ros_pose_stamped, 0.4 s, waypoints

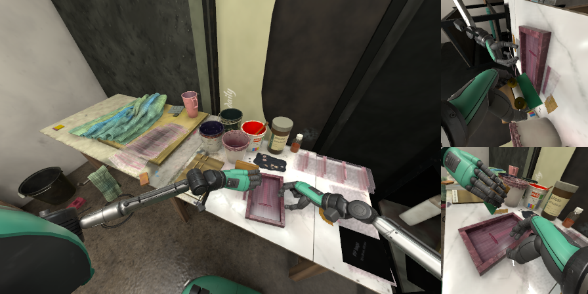R 470 -108 44, -7 49 -87, 81 53 24, 29, tips 15 24 124, 24 68 126, 6 68 125, -9 41 66, -21 39 60. L 501 56 95, 84 -12 -53, 14 99 0, 83, tips 16 0 124, 21 -98 125, 4 -98 125, -12 -98 122, -28 -93 107. Base. Camera 141 25 595, 69 23 -69, 29 -96 -4
right_pose: {position: {x: 0.4703, y: -0.1083, z: 0.0437}, orientation: {x: -0.435, y: -0.863, z: -0.212, w: 0.147}}
right_gripper: {position: 0.0293}
right_thumb: {thumb_x: 0.0153, thumb_y: 0.0239, thumb_z: 0.1243}
right_index: {index_x: 0.0238, index_y: 0.0684, index_z: 0.1257}
right_middle: {middle_x: 0.0060, middle_y: 0.0680, middle_z: 0.1254}
right_ring: {ring_x: -0.0095, ring_y: 0.0406, ring_z: 0.0664}
right_little: {little_x: -0.0214, little_y: 0.0388, little_z: 0.0598}
left_pose: {position: {x: 0.5011, y: 0.0556, z: 0.0954}, orientation: {x: 0.062, y: 0.874, z: -0.032, w: 0.481}}
left_gripper: {position: 0.0830}
left_thumb: {thumb_x: 0.0157, thumb_y: 0.0001, thumb_z: 0.1243}
left_index: {index_x: 0.0211, index_y: -0.0978, index_z: 0.1248}
left_middle: {middle_x: 0.0044, middle_y: -0.0981, middle_z: 0.1249}
left_ring: {ring_x: -0.0123, ring_y: -0.0975, ring_z: 0.1219}
left_little: {little_x: -0.0278, little_y: -0.0933, little_z: 0.1072}
base: {forward: 0.0000, left: 0.0000, turn_left: 0.000}

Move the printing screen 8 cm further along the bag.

right_pose: {position: {x: 0.4793, y: -0.1073, z: 0.0441}, orientation: {x: -0.191, y: -0.963, z: -0.174, w: 0.071}}
right_gripper: {position: 0.0255}
right_thumb: {thumb_x: 0.0153, thumb_y: 0.0264, thumb_z: 0.1243}
right_index: {index_x: 0.0238, index_y: 0.0668, index_z: 0.1257}
right_middle: {middle_x: 0.0060, middle_y: 0.0678, middle_z: 0.1251}
right_ring: {ring_x: -0.0105, ring_y: 0.0406, ring_z: 0.0663}
right_little: {little_x: -0.0214, little_y: 0.0398, little_z: 0.0598}
left_pose: {position: {x: 0.5009, y: 0.0556, z: 0.0957}, orientation: {x: 0.062, y: 0.874, z: -0.032, w: 0.481}}
left_gripper: {position: 0.0682}
left_thumb: {thumb_x: 0.0158, thumb_y: -0.0447, thumb_z: 0.1173}
left_index: {index_x: 0.0201, index_y: -0.0637, index_z: 0.1238}
left_middle: {middle_x: 0.0052, middle_y: -0.0890, middle_z: 0.1248}
left_ring: {ring_x: -0.0120, ring_y: -0.0904, ring_z: 0.1228}
left_little: {little_x: -0.0268, little_y: -0.0923, little_z: 0.1082}
base: {forward: 0.0000, left: -0.0001, turn_left: 0.000}
